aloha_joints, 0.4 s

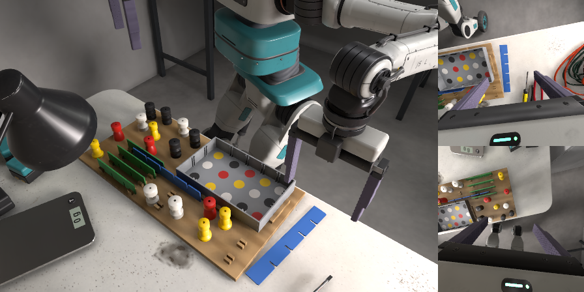R joints 113 11 -89 81 -68 98 -107, 441 -2 300, 0 0 -100, 0 -100 0, 128. L joints 79 107 -73 104 94 -96 17, 279 579 179, 0 1 -100, -33 94 1, 128. Torso joints 302. Base. Camera 637 828 669, -36 -64 -68, -87 49 -1
[1.380, 1.862, -1.271, 1.807, 1.641, -1.670, 0.292, 1.00, 1.971, 0.185, -1.550, 1.417, -1.193, 1.719, -1.875, 1.00, 0.302, 0.000, 0.000, 0.000]

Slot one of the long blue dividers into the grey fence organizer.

[1.609, 1.833, -1.503, 1.828, 1.594, -1.676, 0.293, 1.00, 1.970, 0.185, -1.551, 1.419, -1.194, 1.717, -1.874, 1.00, 0.303, 0.000, 0.000, 0.000]
